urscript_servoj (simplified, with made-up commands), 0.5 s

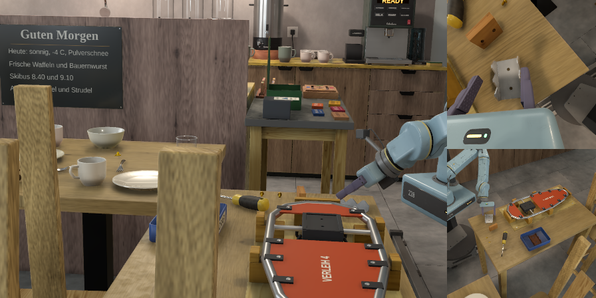R joints -88 66 -68 143 109 12 153, 412 80 42, 52 -54 -67, -72 -69 -1, 72. Torso joints 486. Base. Camera 1077 1417 445, -25 -95 -21, -97 25 2
servoj([-1.5297, 1.1506, -1.1941, 2.4974, 1.9065, 0.2161, 2.6785])
rq_move(1)
set_torso([0.486])
set_base([0.000, 0.000, 0.0000])

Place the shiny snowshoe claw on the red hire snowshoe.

servoj([-1.5176, 1.2697, -1.1529, 2.4656, 1.9717, 0.2919, 2.6683])
rq_move(0)
set_base([0.000, 0.000, -0.0001])
